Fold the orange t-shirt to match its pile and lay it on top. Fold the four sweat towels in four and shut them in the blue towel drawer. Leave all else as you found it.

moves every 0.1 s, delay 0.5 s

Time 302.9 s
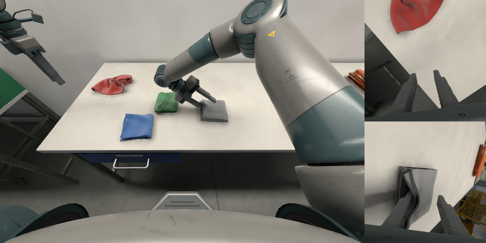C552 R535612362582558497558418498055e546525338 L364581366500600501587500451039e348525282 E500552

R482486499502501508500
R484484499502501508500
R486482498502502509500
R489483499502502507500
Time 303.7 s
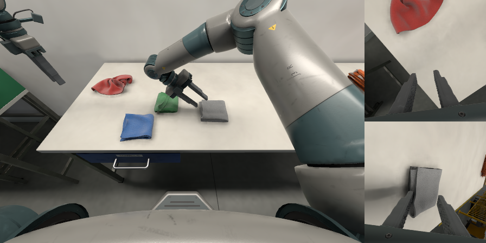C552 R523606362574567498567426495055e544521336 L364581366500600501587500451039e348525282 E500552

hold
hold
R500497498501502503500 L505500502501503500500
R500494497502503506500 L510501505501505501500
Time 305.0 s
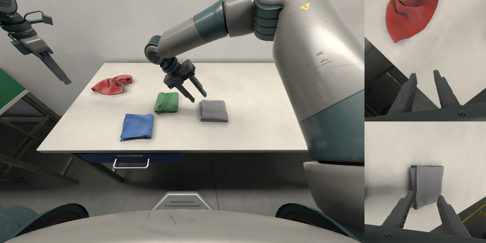C552 R520598361559580497579441485055e556511334 L371583371499600503579503439039e351524287 E500552

R512481490505511518500 L532506521504519502500
R519482489504513516500e554492482 L532506521504519502500
R527482487503515515500e559494478 L532506521504518502500
R537482484502517514500e565496473 L532506521504518501500
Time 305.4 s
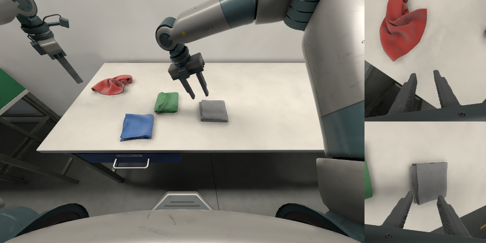C552 R521593359541591498588460475055e572506331 L380586377498600507565506424039e354524293 E500552

R546481482502518514500e571500468 L532505521504518501500
R551482481501517513500e573504464 L530505520504518501500
R552484482501515512500e570507462 L528505518503516502500
R546487484501513510500 L523504515503514502500
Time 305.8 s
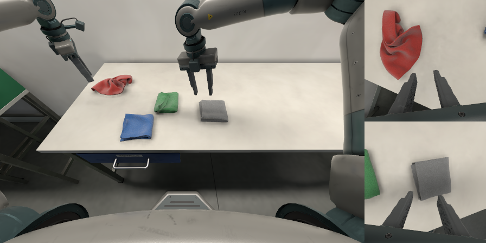C552 R525588356523597500590479462055e590503326 L389588384498599511548511413039e359524299 E500552

R538490487501510507500 L518503512502511501500
R525493491500507504500 L512502507
L506501504501504500500
hold
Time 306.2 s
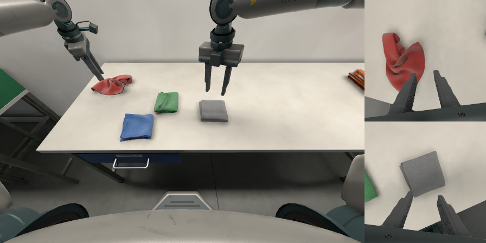C552 R538582351508600500584493446055e612503315 L399590391499599515530514406039e363524304 E500552

R501499499500500500500
hold
hold
L501498498
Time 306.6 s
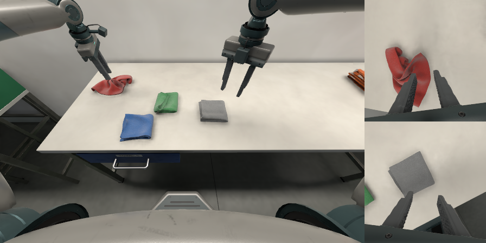C552 R549579347500600500578500437055e624505307 L404591395500599517519516403039e365525307 E500552

hold
L501499498500498500500
L500499499500495500500
L500499499499490500500
L500499499499486500500
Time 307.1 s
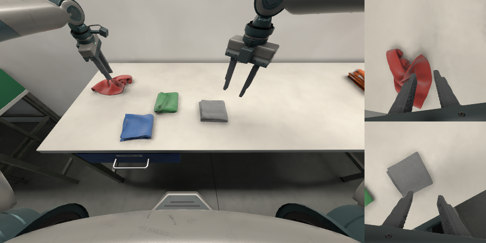C552 R550579347500600500577500437055e624505306 L404591395500599517518517403039e366525307 E500552

L501499498498482500503
L501500498498479499500e510495508
L502500498497477499500
L501500498497475499500
L501501498497475500500
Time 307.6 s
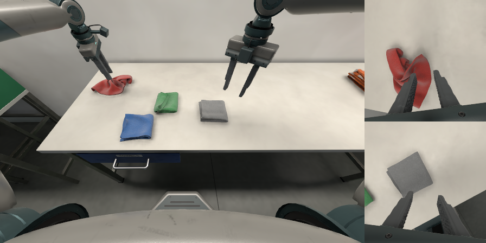C552 R550579347500600500577500437055e624505306 L404591395498599516526516405039e366524308 E500552

L501502498497475500500
L502502499497475500500
L501502499497475499500
L502502499497475499500
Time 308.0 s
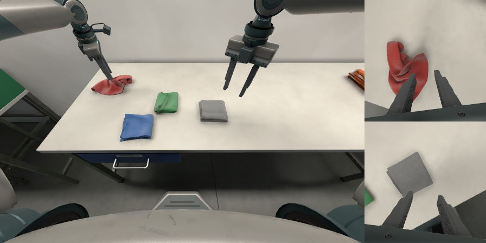C552 R550579347500600500577500437055e624505306 L404592395496599514545514412042e369523310 E500552

L502502499497476499500e513498510
L502502499497476500500
L502502499497475500500
L503502499497475500500
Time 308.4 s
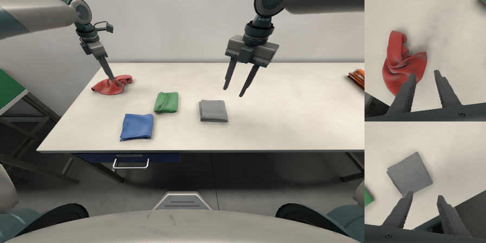C552 R550579347500600500577500437055e624505306 L405592395493599509567511427042e372522312 E500552

L502503499497475499500
L502504499497475499500
L502504500497475499500
L503504500497476500503
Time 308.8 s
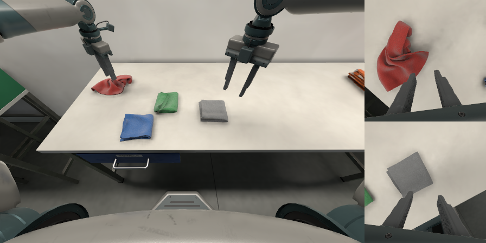C552 R550579347500600500577500437055e624505306 L405593395493600503584508447042e375522315 E500552

L503503500497476500500e513502509
L503503500498476500500
L503503500499475501500
L503503501500475502500
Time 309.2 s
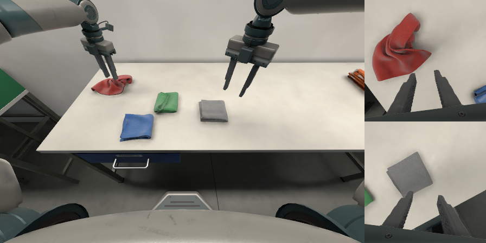C552 R550579347500600500577500437055e624505306 L406595395493600498596506471042e378523317 E500552

L502504502500475503500
L503505504500475504500
L503506505500476504500e517501511
L503506505500476504500
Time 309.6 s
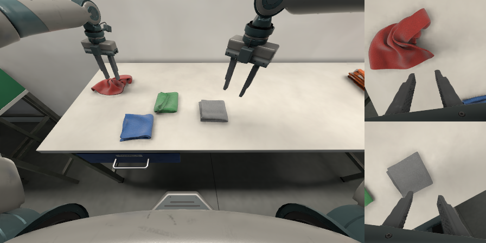C552 R550579347500600500577500437055e624505306 L407596395494600493600505497045e381523319 E500552

L503506505500476504500
L503506506501475504500
L504507507501475504500
L504508507501475504500
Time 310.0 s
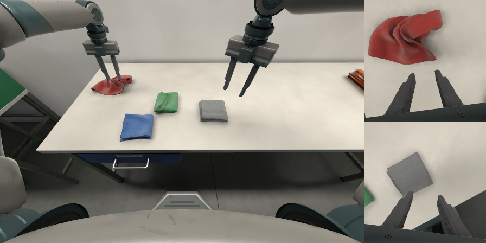C552 R550579347500600500577500437055e624505306 L407598396493599492597509524045e384523322 E500552

L505509508500476504500
L504508508500476504500
L504508507500478503500
L503507506501480503500
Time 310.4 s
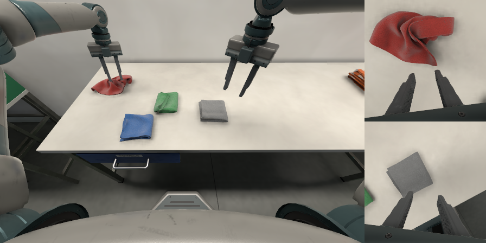C552 R550579347500600500577500437055e624505306 L408600398491599490587513548045e388524324 E500552

L503505505501484502500e517505510
L502503503501488502500e514503508
hold
hold
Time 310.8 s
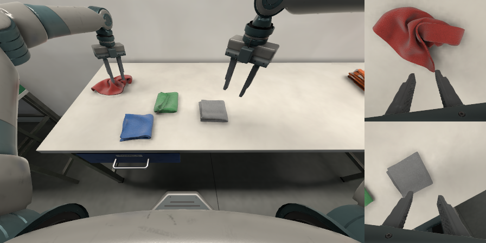C552 R550579347500600500577500437055e624505306 L410603401490599487570516569045e394527328 E500552

hold
L500499499
hold
hold
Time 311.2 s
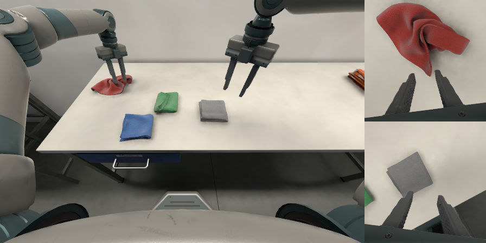C552 R550579347500600500577500437055e624505306 L410605403490598486557517581045e397527330 E500552

hold
hold
L499499498
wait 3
L500499499
hold
